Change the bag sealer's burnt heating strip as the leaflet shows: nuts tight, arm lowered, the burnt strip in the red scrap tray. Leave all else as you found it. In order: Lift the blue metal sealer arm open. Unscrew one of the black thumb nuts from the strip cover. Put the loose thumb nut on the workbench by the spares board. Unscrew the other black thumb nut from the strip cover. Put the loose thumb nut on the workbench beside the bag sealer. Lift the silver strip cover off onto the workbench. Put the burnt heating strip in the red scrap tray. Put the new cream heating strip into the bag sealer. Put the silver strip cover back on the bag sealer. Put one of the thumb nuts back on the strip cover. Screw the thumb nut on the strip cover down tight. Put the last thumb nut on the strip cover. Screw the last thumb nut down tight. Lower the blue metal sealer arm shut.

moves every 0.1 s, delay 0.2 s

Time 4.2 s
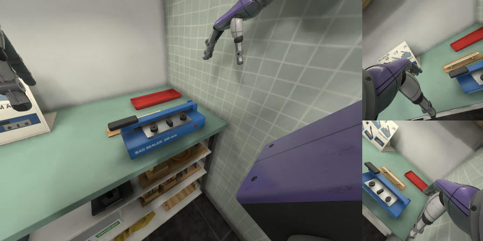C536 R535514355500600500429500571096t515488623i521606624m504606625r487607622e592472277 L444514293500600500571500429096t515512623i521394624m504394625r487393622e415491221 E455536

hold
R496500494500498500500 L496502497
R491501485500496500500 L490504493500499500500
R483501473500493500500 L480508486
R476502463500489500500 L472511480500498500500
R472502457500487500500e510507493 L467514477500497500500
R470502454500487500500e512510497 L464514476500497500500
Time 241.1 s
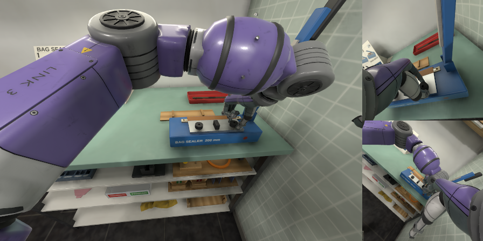C537 R557516262500600500474500597096t515488623i521606624m504606625r487607622e577468166 L548561330500600500532500405010t516471624i516435625m506457573r490459564e481505308 E522537

Lt499486496m500500497
Lm500500497r500499497
hold
Li502515495m500500497r500499497
L500498499
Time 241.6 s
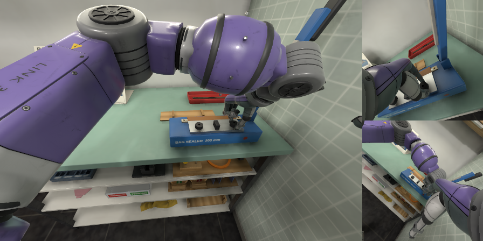C537 R557516262500600500474500597096t515488623i521606624m504606625r487607622e577468166 L548561330500600500524500403009t517470624i516435625m506457568r490459560e479504308 E522537

Lm500500497r500499498
hold
hold
L500499500500517500500t499486496m500499498r500499499
L500499500499533500500
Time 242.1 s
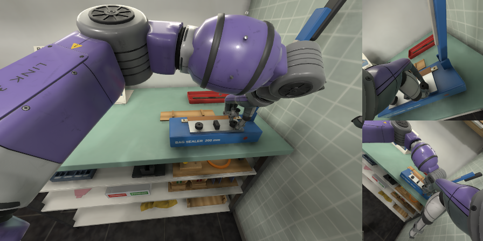C537 R557516262500600500474500597096t515488623i521606624m504606625r487607622e577468166 L548561330500600500524500403009t516470624i516435625m507457564r490457557e479504308 E522537

L500498500499540499500
L500499500500540499500e462503508
L500499499500540500500
L500498499500540500500
L500499500499540499500
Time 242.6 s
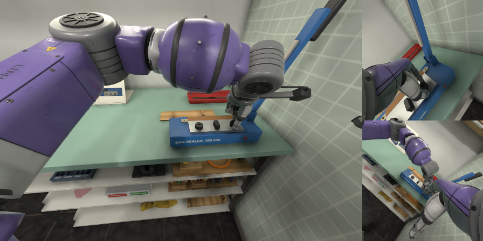C537 R557516262500600500474500597096t515488623i521606624m504606625r487607622e577468166 L548561330500600500466500406010t516470624i515436625m507456563r490457556e466505312 E522537

L500499500499540499500e475514504
L500499500500540500500
L500498500500537500500
L500498500500524499500
hold
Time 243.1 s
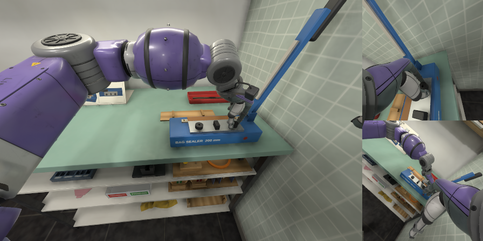C537 R557516262500600500474500597096t515488623i521606624m504606625r487607622e577468166 L548561330499600500412499452010t516471624i515436625m507456563r490457556e452512314 E522537

hold
hold
L500499500500515500500
L500499500500530500500
L500499500500537500500t497485495m500499500e510516503
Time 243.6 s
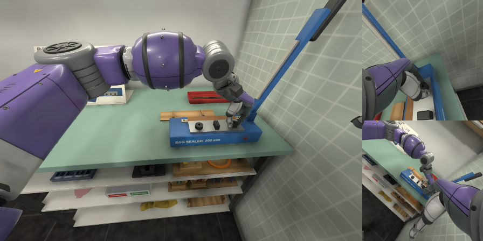C537 R557516262500600500474500597096t515488623i521606624m504606625r487607622e577468166 L548561330500600500406500467010t517471624i515436625m507456562r490457556e451515315 E522537

L500499499500539500500
L500499499500538500500
L501499499500535500500t494486495i503515495
L501499499500523500500
hold
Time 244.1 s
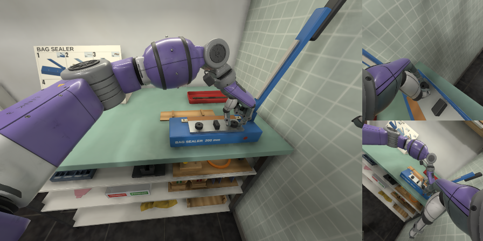C537 R557516261500600500474500597096t515488623i521606624m504606625r487607622e577468166 L548560329500600500405500530010t520470624i515436625m507455562r490457556e456523316 E522537

L500499502t492485495i502512496
hold
Lt493489497i501509497
Lt498496499i500503499
L501500502t500501500i500499500
Lt500501500i500499500e502495500
Lt499502500i500498500
Lt499502500i500497500
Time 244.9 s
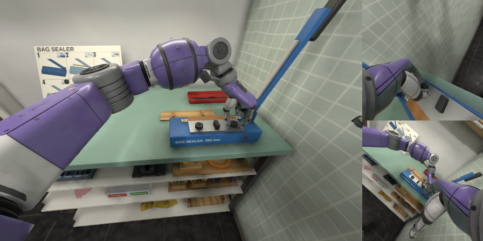C537 R557516262500600500474500597096t515488623i521606624m504606625r487607622e577468166 L548560329500600499410501544011t521472624i516437625m507455562r490457556e461525316 E522537

L499499501t498506499i500494500m500501502r500501502
L499490501t495506500i499494501m500501505r500501505
L500479501t495503500i499496501m500501506r500501505
L502467502498496499500t496505500i499493500m500500506r500501505
L503461503495491497500m500500506r500501505
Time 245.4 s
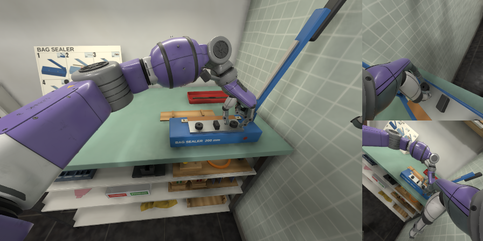C537 R557516262500600500474500597096t515488623i521606624m504606625r487607622e577468166 L548559330500600500410500543019t519478624i516431625m507456565r490458558e461523316 E522537

L504464505493487496500i500495500m500500505r500501504
L504473505493484495500r500501503e492489499
L505478506493483495500e491490499
L504480505492484494500m500500501
L505481505492484494500
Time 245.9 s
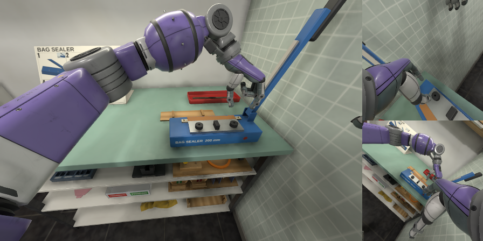C537 R557516262500600500474500597096t515488623i521606624m504606625r487607622e577468166 L550542331506599492404508527027t515482624i515424625m507456573r490459565e461516315 E522537

L505483505492484495500
L505481506493484495500
L504481505493484494500
L504481505492483494500
L504482505492483495500e490489497
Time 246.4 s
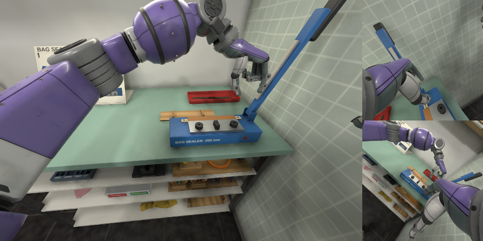C537 R557516262500600500474500597096t515488623i521606624m504606625r487607622e577468166 L553532334519596482402519496028t515483624i515424625m507456574r490460566e456514315 E522537

L505481505492483495500
L505481504493484494500
L504482505493484494500
L504482505492484494500
L504482504492484495500
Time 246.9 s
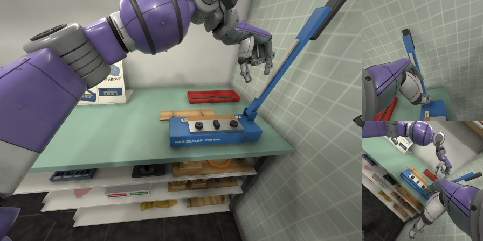C537 R557515261500600500474500597096t515488623i521606624m504606625r487607622e577468166 L556521336535591477410526464028t515483624i515424625m507456574r490460566e452509313 E522537

L505482504492484495500
L505482504493484495500
L504482504493483494500
L504481504492483494500
L504481504492483494500
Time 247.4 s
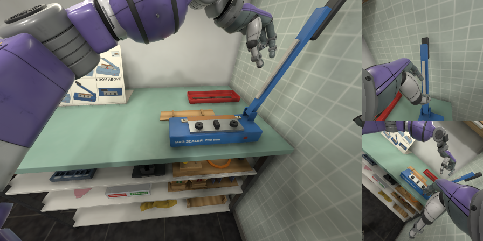C537 R557515261500600500474500597096t515488623i521606624m504606625r487607622e577468166 L559511338550583477428526436028t515483624i515424625m507456574r490460566e450502311 E522537

L505482504492484495500e503487495
L505482504492483495500e506491497
L505482504492483495500e508494498
L506481503493483495500e510495498
L506481503493484495500e511495498
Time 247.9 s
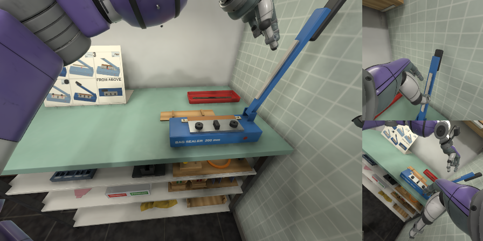C537 R557516262500600500474500597096t515488623i521606624m504606625r487607622e577468166 L562502341564575483452521415028t515483624i515424625m507456574r490460566e450496309 E522537

L506481503492483494500e513496498
L505483504492483494500e515496498
L506482504492484495500e517496497
L509481503493484495500e523494496
L514481503493484495500e530496495
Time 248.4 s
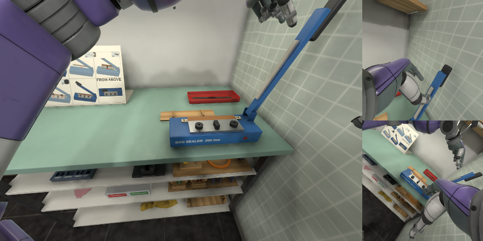C537 R557516262500600500474501597096t515488623i521606624m504606625r487607622e577468166 L565492343575566494482512402028t515483624i515424625m507456574r490460566e456494308 E522537

L524483504494487496500e540497492
L532485504496491497500e545494487
L529490503498495499500e535493485
L519494502
L509497501
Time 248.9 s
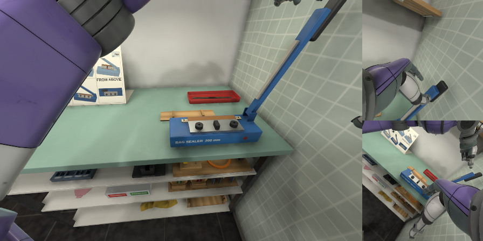C537 R557516262500600500474500597096t515488623i521606624m504606625r487607622e577468166 L575482345580560505507500400028t515483624i515424625m507456574r490460566e474491304 E522537

hold
hold
L500500500
L501501500
L508504501
L515507501
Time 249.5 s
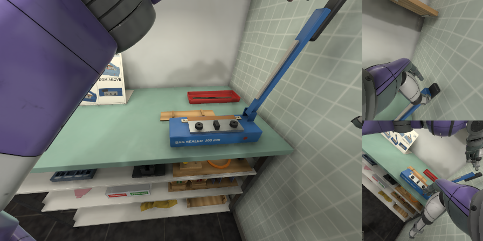C537 R557516262500600500474500597096t515488623i521606624m504606625r487607622e577468166 L580481346580560507509500400028t515483624i515424625m507456574r490460566e480490301 E522537

L521509501
L522510501t500498500i500503500
L518509502t500492500i500508500
L513506502t500488500i500512500e512501493
L507503501t500489500i500512500e506498495
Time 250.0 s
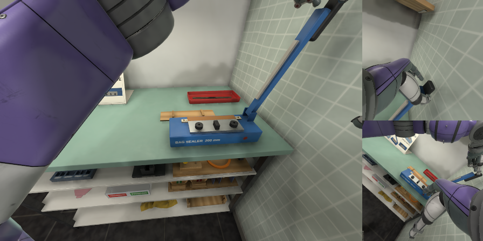C537 R557516262500600500474500597096t515488623i521606624m504606625r487607622e577468166 L588484346579560506508500400027t515482624i515424625m507456574r490460566e488492299 E522537

Lt500494501i500501500
Lt501499499i501504498
L499500500t501495498i502509497m500500497r500500498
L491498499t501492497i502513497r500500497
L479494498500500502500m500500497
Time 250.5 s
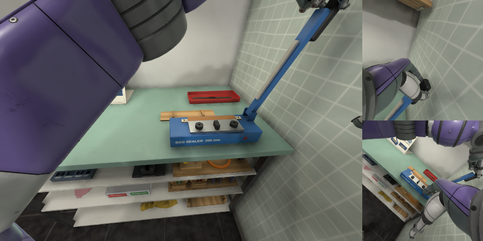C537 R557516262500600500474500597096t515488623i521606624m504606625r487607622e577468166 L591486347580560507508500400016t515474625i515430626m507456574r490460566e491492297 E522537

L463490497500500504500t500491498i501512497m500500497r500500497
L452490495499500505500m500500497r500500497
L447493495499500505500t500490498m500500497
L446497495499501506500m500500497r500499497
L445501495499501506500e456510514
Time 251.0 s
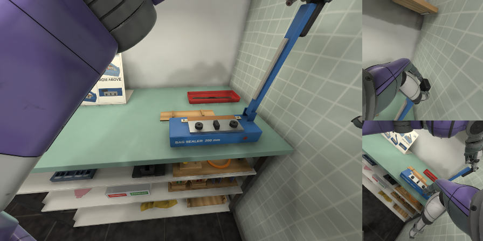C537 R557516262500600500474500597096t515488623i521606624m504606625r487607622e577468166 L577483346577563507509500400015t515474624i515432625m507456569r490459561e478489301 E522537

L445505495499501506500t501490498m500500497r500499497e457512512
L446509495499500506500e456510507
L448513495499500506500m500500497r500499498e455509503
L449518495499501506500e455512502
L450521495499501506500e456514500
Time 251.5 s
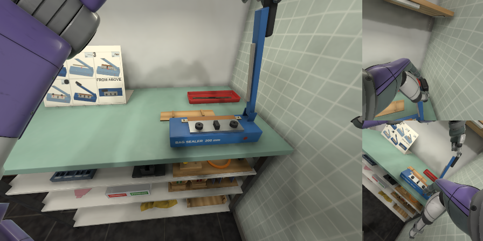C537 R557516262500600500474500597096t515488623i521606624m504606625r487607622e577468166 L549484343571570507509500400015t515474624i515432625m507456565r490458557e454493307 E522537

L452525496499500506500e457517498
L454529496499500506500e457518495
L457532496499500506500
L459536496499500506500
L462539496498500506500
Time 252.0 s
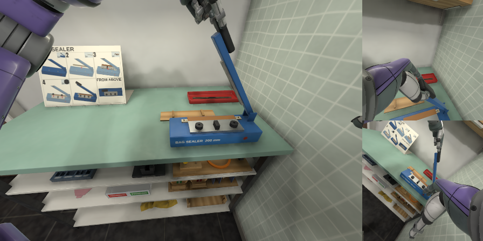C537 R557516262500600500474500597096t515488623i521606624m504606625r487607622e577468166 L523496341564577506509501400015t515474624i515432625m507456563r490457556e431501307 E522537

L465541497499501506500
L469544497499501506500
L472546497499500506500
L476549498499500506500e474518484
L480549498499500506500e476515484
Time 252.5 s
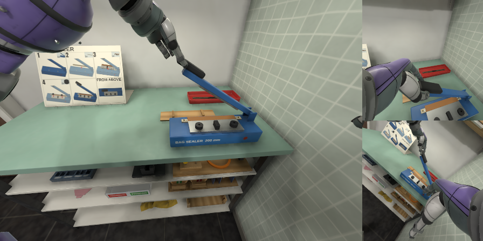C537 R557516262500600500474500597096t515488623i521606624m504606625r487607622e577468166 L503517339556583505508500400015t515474624i515432625m507456563r490457556e412513301 E522537

L485545498499500505500
L489539499499500505500
L493532499
L495527499500500503500
L497520499
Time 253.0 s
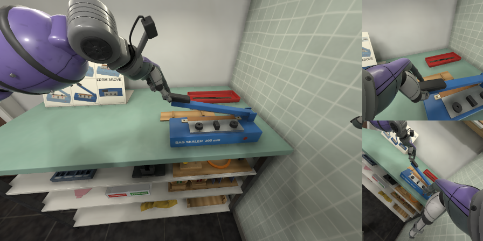C537 R557516262500600500474500597096t515488623i521606624m504606625r487607622e577468166 L492541339548588504509500400015t515474624i515432625m507456563r490457556e401522294 E522537

L498514499500500502500
L499511499
L499509500500500501500
L500506500
L500504500
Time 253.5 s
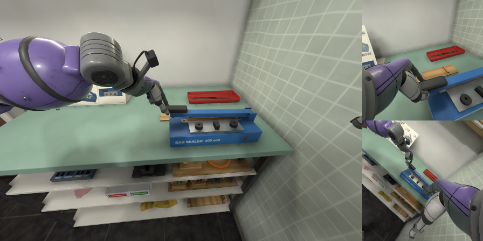C537 R557516262500600500474500597096t515488623i521606624m504606625r487607622e577468166 L490552338545589504508500400015t515473624i515431625m507456563r490457556e399525292 E522537

L500504500500500501500
L500503500
L500502500
hold
hold
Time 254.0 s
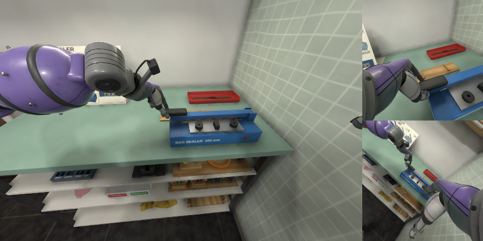C537 R557516262500600500474500597096t515488623i521606624m504606625r487607622e577468166 L490555338544590504508500400015t515474624i515431625m507456563r490457556e399526292 E522537

L500500500t500496499i501506499
Lt499500500i500500501
Lt500501500i500499500
Lt500502500i500499500
Lt500502500i500498499
L499498500t500503500i500498500
L496491499t500506500i500494500m500501504r500501504
L491482499t500506500i500495500m500500506r500501505
L486471498i500497500m499499507r500501505
L481464495m499500506r500501505
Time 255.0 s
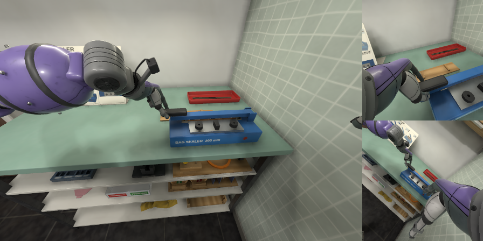C537 R557516262500600500474500597096t515488623i521606624m504606625r487607622e577468166 L490554338543590504508500400021t515478624i515427626m507456564r490458557e399526292 E522537

L478463486t500507500i500494500m500500505r500501505
L477468475t500509500i500492500
L478473467m500500502
L478477463
L480481463
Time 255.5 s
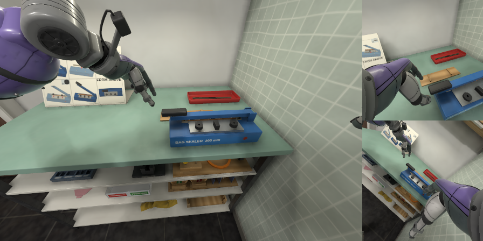C537 R557516262500600500474500597096t515488623i521606624m504606625r487607622e577468166 L480537332544590504508500400034t515487624i515419626m506456573r490460565e393523285 E522537

L483484468
L488489478
L492493486
hold
L499499498
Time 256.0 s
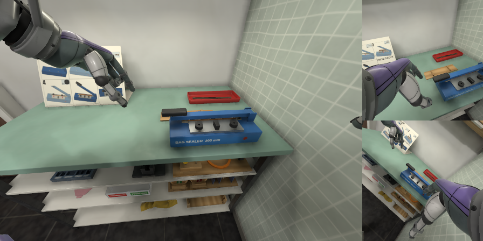C537 R557516262500600500474500597096t515488623i521606624m504606625r487607622e577468166 L470527316544590504509501400039t515491624i515416626m506456574r490460566e387522276 E522537

hold
hold
hold
hold
hold
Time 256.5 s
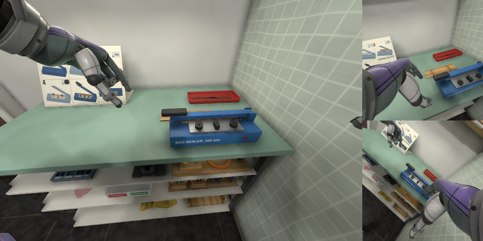C537 R557516262500600500474500597096t515488623i521606624m504606625r487607622e577468166 L469527314543590504508500400039t515491624i515416626m506456574r490460566e386522275 E522537

hold
hold
hold
hold
hold
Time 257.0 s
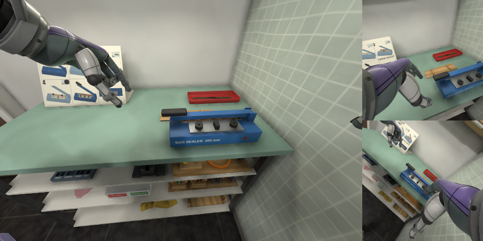C537 R557516262500600500474500597096t515488623i521606624m504606625r487607622e577468166 L469527314543590504508500400039t515491624i515416626m506456574r490460566e386522275 E522537

done
